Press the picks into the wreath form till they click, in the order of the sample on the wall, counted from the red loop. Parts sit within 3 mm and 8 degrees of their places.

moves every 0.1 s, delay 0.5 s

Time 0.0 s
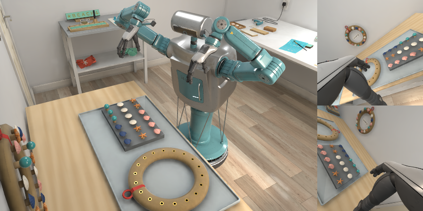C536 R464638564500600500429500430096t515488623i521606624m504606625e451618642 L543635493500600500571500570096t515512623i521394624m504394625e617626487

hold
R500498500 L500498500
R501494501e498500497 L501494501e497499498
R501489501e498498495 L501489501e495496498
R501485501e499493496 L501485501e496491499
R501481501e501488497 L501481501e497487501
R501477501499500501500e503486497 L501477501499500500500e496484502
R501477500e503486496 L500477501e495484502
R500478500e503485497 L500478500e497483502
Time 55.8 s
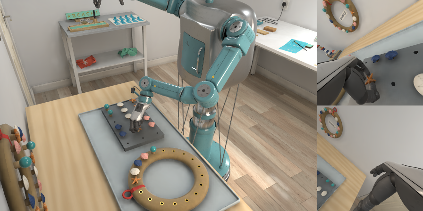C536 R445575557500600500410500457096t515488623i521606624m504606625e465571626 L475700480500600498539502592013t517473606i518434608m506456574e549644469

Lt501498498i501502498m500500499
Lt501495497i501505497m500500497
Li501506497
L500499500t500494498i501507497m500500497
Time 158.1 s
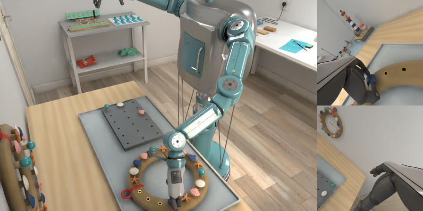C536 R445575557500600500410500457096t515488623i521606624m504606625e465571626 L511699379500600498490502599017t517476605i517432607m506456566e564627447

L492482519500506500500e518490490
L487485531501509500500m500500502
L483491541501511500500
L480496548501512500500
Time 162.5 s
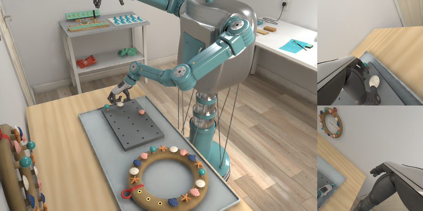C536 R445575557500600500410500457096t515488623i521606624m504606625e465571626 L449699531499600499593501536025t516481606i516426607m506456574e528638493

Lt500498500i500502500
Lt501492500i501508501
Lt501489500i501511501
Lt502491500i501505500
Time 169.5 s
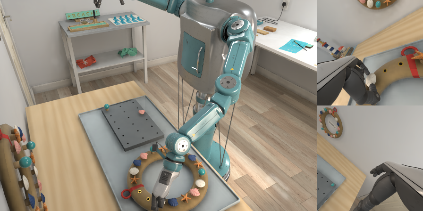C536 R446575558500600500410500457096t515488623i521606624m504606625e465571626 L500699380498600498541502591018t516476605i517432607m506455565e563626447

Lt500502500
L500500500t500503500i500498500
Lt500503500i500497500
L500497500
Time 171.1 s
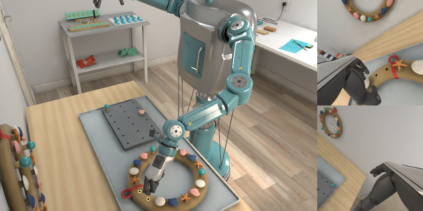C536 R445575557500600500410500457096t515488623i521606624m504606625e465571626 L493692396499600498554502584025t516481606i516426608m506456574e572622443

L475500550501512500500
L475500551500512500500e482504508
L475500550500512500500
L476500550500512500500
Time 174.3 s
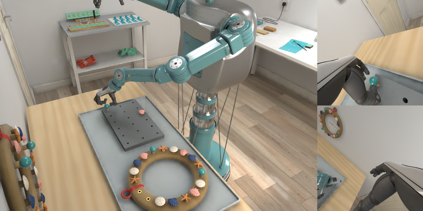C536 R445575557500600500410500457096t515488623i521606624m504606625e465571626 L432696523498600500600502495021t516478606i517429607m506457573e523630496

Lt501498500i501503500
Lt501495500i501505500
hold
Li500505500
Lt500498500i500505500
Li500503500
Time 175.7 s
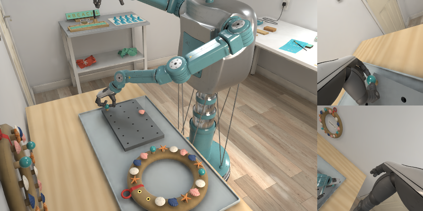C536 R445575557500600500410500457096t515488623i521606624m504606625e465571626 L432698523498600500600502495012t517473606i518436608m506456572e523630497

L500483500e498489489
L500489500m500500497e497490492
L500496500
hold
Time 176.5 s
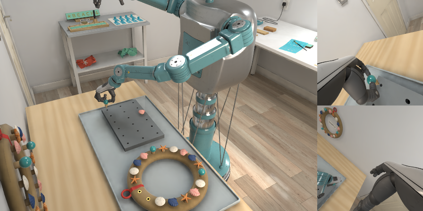C536 R445575557500600500410500457096t515488623i521606624m504606625e465571626 L432690523498600500600502494011t518472607i518436608m507456565e522626492

L508487481501495500500
L513493468501492500500
L518498458500490500500
L521500453500488500500
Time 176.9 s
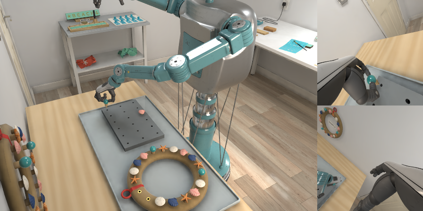C536 R445575557500600500410500457096t515488623i521606624m504606625e465571626 L432690523498600500600502495012t518472607i518436608m507455563e522626491

L522500451500488500500e522499466
L521501451500488499500e522497469
L521500450500488499500e523498472
L521501451500488500500e524500474
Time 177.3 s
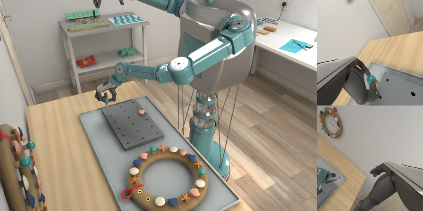C536 R445575557500600500410500457096t515488623i521606624m504606625e465571626 L436685513498600500600502504012t518472607i518436608m507455563e527626479

L521500451500488500500e524498476
L522500450500488499500e524497479
L521500450500488500500e523497481
L521500451500487500500e522497483
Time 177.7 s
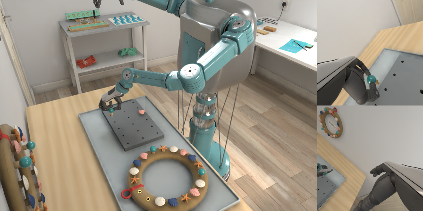C536 R445575557500600500410500457096t515488623i521606624m504606625e465571626 L445685491498600500598502522012t518472607i518436608m507455563e537626465

L522500451500487499500e521497485
L521500451499488499500e521495486
L521500451499488500500e519495488
L521500450500488500500e518495489
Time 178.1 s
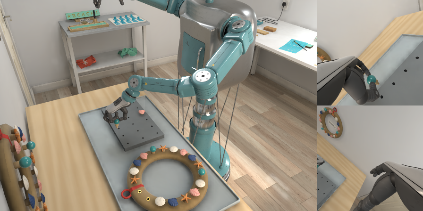C536 R445575557500600500410500457096t515488623i521606624m504606625e465571626 L454685470498600500592502539012t518472607i518436608m507455563e548625455

L521500450500488500500e517495491
L521500451500488500500e515496492
L521500451500487500500e513496494
L522500451499487500500e510496495
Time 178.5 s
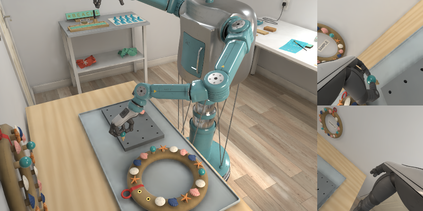C536 R445575557500600500410500457096t515488623i521606624m504606625e465571626 L464685448499600499583501556012t518472607i518436608m507455563e557623449

L522500451499488500500
L521500451500488500500
L521501451500488500500
L521501452499488500500
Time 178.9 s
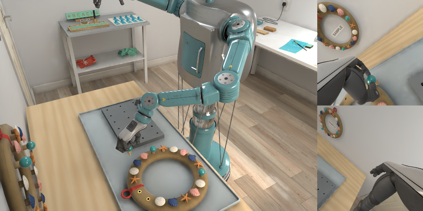C536 R445575557500600500410500457096t515488623i521606624m504606625e465571626 L474685424499600499569501572012t518472607i518436608m507455563e563621445

L519502456499489500500
L516504463500490500500
L510508476500493500500
L505511486499496500500
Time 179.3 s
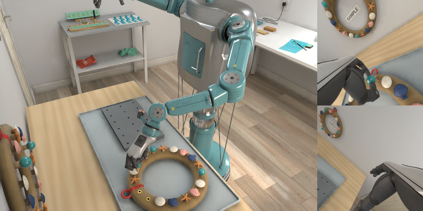C536 R445575557500600500410500457096t515488623i521606624m504606625e465571626 L482685405499600499557501582012t518472607i518436608m507455563e565620444

L502508494
hold
hold
hold
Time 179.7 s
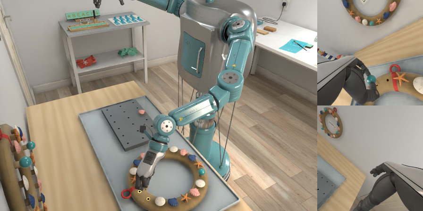C536 R445575557500600500410500457096t515488623i521606624m504606625e465571626 L489687387499600499543501590012t518472607i518436608m507455563e561621446

L500504500
L500508500
L500511501
L500512500
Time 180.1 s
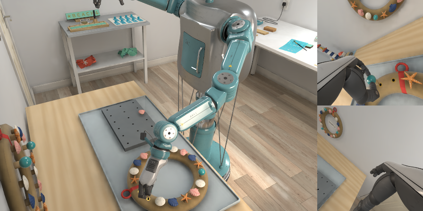C536 R445575557500600500410500457096t515488623i521606624m504606625e465571626 L490689385499600498542502591012t518472607i518436608m507455563e560621447

L499508500
hold
L500500500
hold
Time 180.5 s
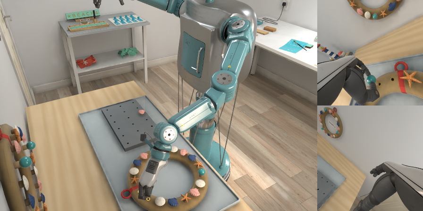C536 R445575557500600500410500457096t515488623i521606624m504606625e465571626 L490692385499600498541502591012t518472607i518436608m507455563e558623448

Lt500493497i502509496
L500502500t501486493i503515492m500500502
L500505500t501479489i504521487m500500501
L500509501i504522486
L502511501t502477488i504523486m500500499
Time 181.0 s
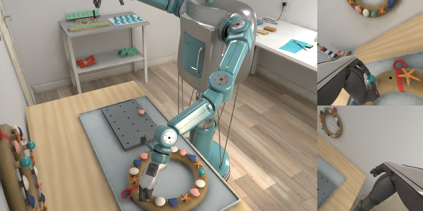C536 R445575557500600500410500457096t515488623i521606624m504606625e465571626 L490694385499600498542502591012t518472607i518436608m507455563e557624449

L503511501
hold
hold
L501506500t501488495i502513494
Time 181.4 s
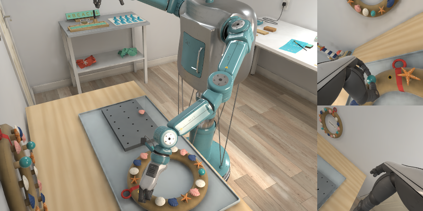C536 R445575558500600500410500457096t515488623i521606624m504606625e465571626 L490696385499600498542502591012t517472607i518436608m506455564e556624450

L500501500t499500500i500501500
L500500500t500501500i500499500
Lt500502500i500498500
Lt500503500i500497500
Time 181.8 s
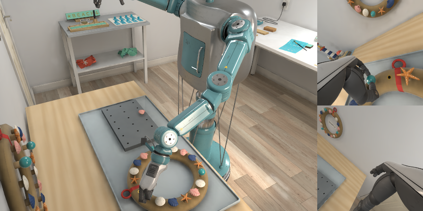C536 R445575558500600500410500457096t515488623i521606624m504606625e465571626 L490696385498600498542503591012t517472607i517435608m507455563e556625450

L500499500t500503500i500497500
L500497500t499507500i499492500m500501504
L500495500t500505500i499493499m500500506
L499490504500501500500m500500506
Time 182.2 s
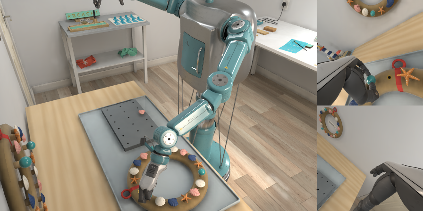C536 R445575557500600500410500457096t515488623i521606624m504606625e465571626 L490696385499600498542502591013t516473607i517435608m507455563e556624450

L498487511500504500500m500500506e518491488
L498490524500508500500m500501505
L497496536501511500500
L497500546501514500500m500500502
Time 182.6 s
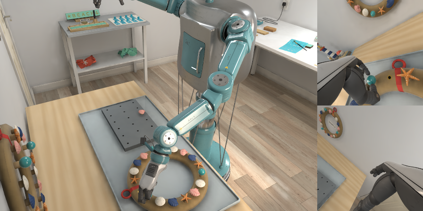C536 R445575557500600500410500457096t515488623i521606624m504606625e465571626 L490695385499600498541502591023t516479607i517427608m507456567e557624449

L495500552500516500500
L494500555500517500500
L495500555501517500500
L495500554501517500500e509498498
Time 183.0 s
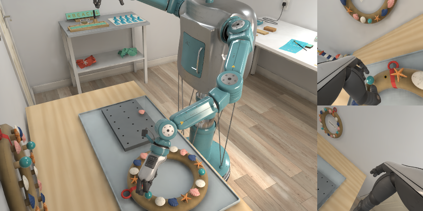C536 R445575557500600500410500457096t515488623i521606624m504606625e465571626 L489691397499600498553502585024t516480607i516426607m506457573e567621444

L494501554501517500500
L494500554501517500500
L494501555501517499500
L494500554500516499500
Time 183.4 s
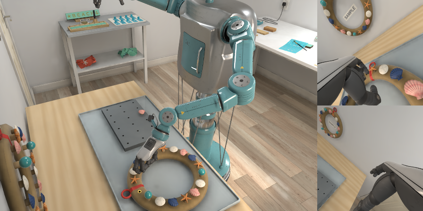C536 R445575557500600500410500457096t515488623i521606624m504606625e465571626 L487690418498600498570503571024t516480607i516426607m506456574e575622442

L495500554500516500500
L495500554501517500500e491503503
L495500554501517500500e488503504
L494500553501516500500e486505505
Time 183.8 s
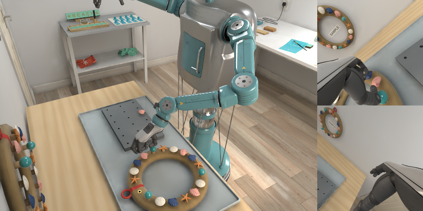C536 R445575557500600500410500457096t515488623i521606624m504606625e465571626 L485691441498600499586502551024t516480607i516426607m506456574e576622442

L494501554500516500500
L494500554500517500500
L495500554500517500500
L495500554501517500500
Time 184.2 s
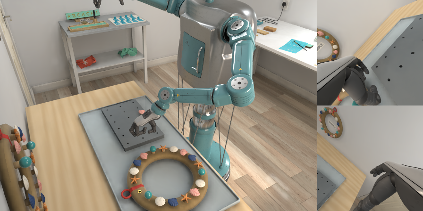C536 R445575557500600500410500457096t515488623i521606624m504606625e465571626 L483690465498600499596502528024t516480607i516426607m506456574e573624444

L495500553501516500500e476505513
L495500548500514500500
L496500541500513500500
L497504530500510500500
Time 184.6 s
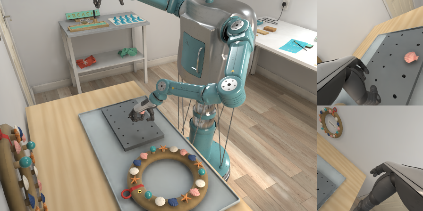C536 R445575557500600500410500457096t515488623i521606624m504606625e465571626 L481691488498600499600502504024t516480607i516426607m506456574e565628448

L498506519500507500500
L499505509
hold
hold
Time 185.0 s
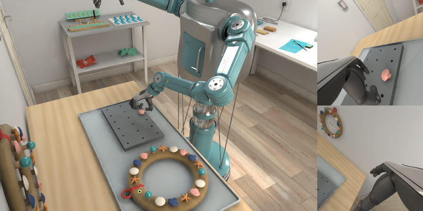C536 R445575557500600500410500457096t515488623i521606624m504606625e465571626 L479691509498600500598502482024t516480607i516426607m506456574e555631454

hold
L500506500
L500513500
L501517500
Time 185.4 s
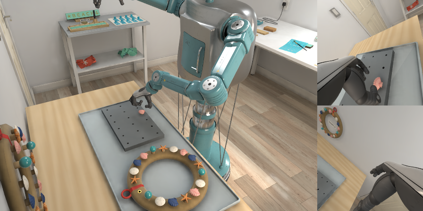C536 R445575557500600500410500457096t515488623i521606624m504606625e465571626 L479693515498600500597502476024t516480607i516426607m506456574e553632456

L501516500
L500513500
L500509500
hold
L500501500
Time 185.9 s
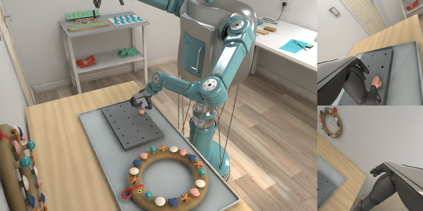C536 R445575557500600500410500457096t515488623i521606624m504606625e465571626 L479696514498600500597502476024t516480607i516426607m506456574e553634457

hold
hold
Lt500497500i500503500
Lt501491500i501508501
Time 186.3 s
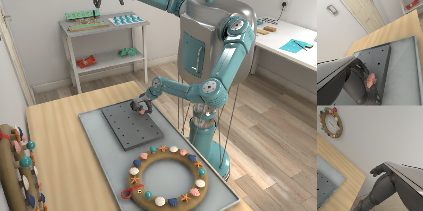C536 R445575557500600500410500457096t515488623i521606624m504606625e465571626 L479701515498600500597502476024t516480607i516426607m506456574e554636458

Lt501488500i501512501
Lt500499499i500501499
Lt500499499i500501498m500500498
Lm500500497
Lt500498499i500502499m500500497
Lt500497500i500503500m500500497
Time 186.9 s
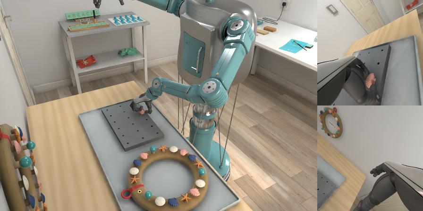C536 R445575557500600500410500457096t515488623i521606624m504606625e465571626 L479701515498600500597502476015t517474607i517432609m506456574e554636458

Lm500500497
L500499500t501497499m500500497
L500497500t501497499m500500497
L500493500t501496499i501504499
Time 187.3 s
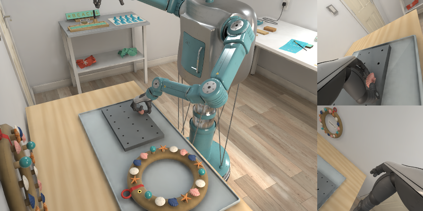C536 R445575557500600500410500457096t515488623i521606624m504606625e465571626 L479701515498600500597502476015t517474606i517432607m507456572e554636458

L500489500
L500484500e497490494
L500483500
L500489500
